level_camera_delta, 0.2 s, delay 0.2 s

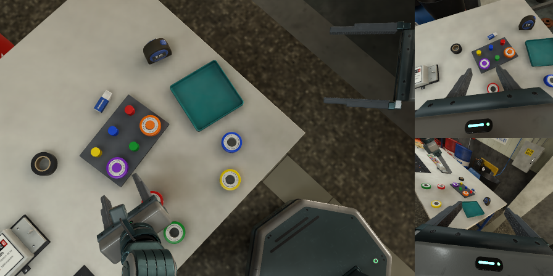R 254 667 271, -94 32 15, 6 -28 96, 128. L -188 771 23, -38 77 52, 81 0 59, 72. Camera 921, 0 98 18, 100 0 0

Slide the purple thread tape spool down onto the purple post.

done
